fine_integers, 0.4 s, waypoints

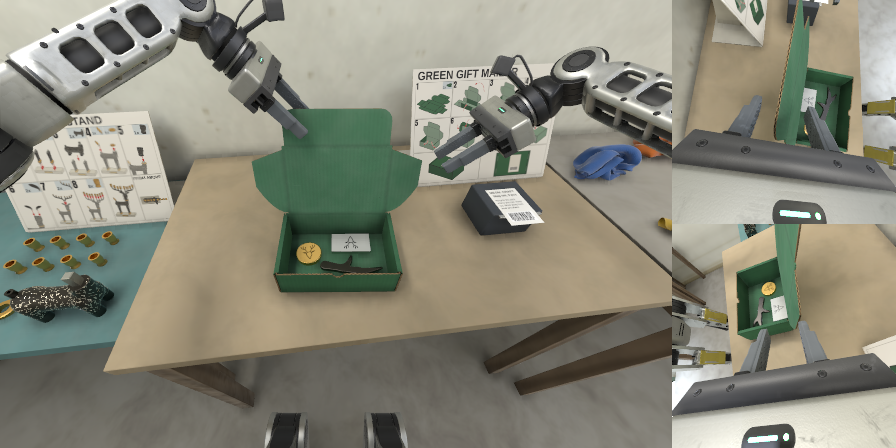R 524 -207 211, -6 76 -64, 100 1 -9, 40. L 567 65 266, 6 -64 -77, -100 -1 -8, 59. Base. Head 0 49. Camera 118 0 487, 66 0 -75, 0 -100 0
52372,-20717,21127,-17047,-16552,-7014,4016,56667,6463,26556,18243,-18638,7411,5946,0,0,0,3,8508

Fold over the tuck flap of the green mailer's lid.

52343,-20687,21117,-17046,-16553,-7013,4016,56678,6405,26467,18252,-18626,7420,1946,-23,-2,-3,-6,8504
